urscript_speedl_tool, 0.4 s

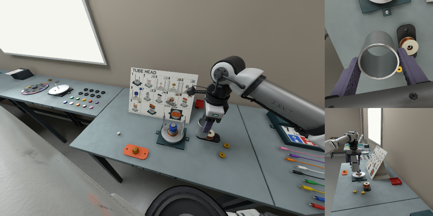R 176 347 284, 0 100 0, 25 0 97, 57. Base. Camera 543, 0 68 74, 100 0 0

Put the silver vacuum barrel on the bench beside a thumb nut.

speedl(in_tool([-0.106, -0.031, 0.198, 0.00, 0.00, 0.00]), a=5)
rq_move(145)
set_base([0.000, 0.000, 0.000])
